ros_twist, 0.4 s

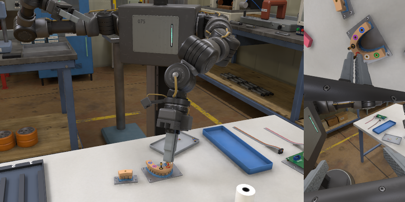R 378 -227 340, -8 90 -42, 99 13 10, 110. L 798 228 54, 46 -2 -89, -87 20 -46, 6. Camera 1464 377 480, -89 -26 -37, -28 96 0

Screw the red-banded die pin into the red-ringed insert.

right_twist: {linear: {x: 0.000, y: 0.000, z: 0.000}, angular: {x: 0.00, y: 0.00, z: 0.00}}
right_gripper: {position: 0.110}
left_twist: {linear: {x: -0.003, y: 0.000, z: 0.000}, angular: {x: 0.96, y: -0.06, z: -1.85}}
left_gripper: {position: 0.006}
